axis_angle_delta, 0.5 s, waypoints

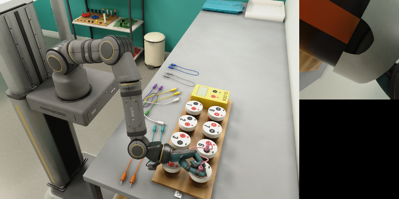R 640 -149 87, 85 -42 -30, 48 86 15, 0, tips 7 36 102, 15 45 105, 5 38 52. Base. Camera 653 -598 730, -30 71 -63, 92 38 -1

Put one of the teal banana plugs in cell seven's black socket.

position: 0.0 0.0 0.0; rotation: 0.69 -0.71 0.13 0.2; gripper: 0.7; thumb: 0.4 -1.0 0.2; index: -0.2 0.8 0.1; middle: 0.0 -0.1 0.5
